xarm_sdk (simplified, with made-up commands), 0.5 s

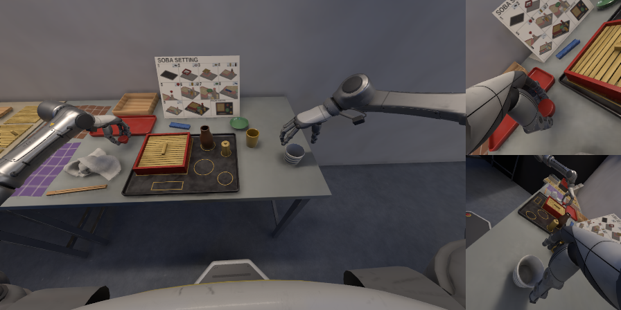R 563 -285 936, 0 1 -100, 9 100 1, 102, tips 9 -8 134, 25 110 135, 7 111 135, -11 111 132. L 684 469 872, 0 0 -100, -94 35 0, 35, tips 14 -24 134, 25 -76 136, 6 -74 135, -11 -70 131. Base. Head -3 50. Camera 132 -4 1387, 64 -3 -77, -5 -100 0
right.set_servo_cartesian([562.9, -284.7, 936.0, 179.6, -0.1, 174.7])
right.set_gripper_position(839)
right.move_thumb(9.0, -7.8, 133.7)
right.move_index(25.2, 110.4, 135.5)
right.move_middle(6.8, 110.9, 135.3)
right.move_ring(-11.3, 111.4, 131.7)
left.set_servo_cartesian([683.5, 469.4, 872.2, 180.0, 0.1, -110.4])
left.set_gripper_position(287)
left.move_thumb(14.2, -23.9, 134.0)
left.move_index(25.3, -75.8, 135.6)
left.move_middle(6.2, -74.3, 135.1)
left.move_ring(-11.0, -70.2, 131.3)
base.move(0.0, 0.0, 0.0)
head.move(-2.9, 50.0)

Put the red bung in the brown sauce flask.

right.move_thumb(9.5, -8.0, 134.0)
right.move_index(25.2, 110.5, 135.8)
right.move_middle(6.8, 111.1, 135.2)
right.move_ring(-11.2, 110.8, 131.6)
left.set_servo_cartesian([683.5, 469.1, 878.2, 180.0, 0.1, -110.4])
left.set_gripper_position(163)
left.move_thumb(15.2, -32.2, 132.6)
left.move_index(24.6, -69.8, 134.4)
left.move_middle(6.2, -72.8, 135.0)
left.move_ring(-11.0, -70.4, 131.3)
head.move(-2.8, 50.0)
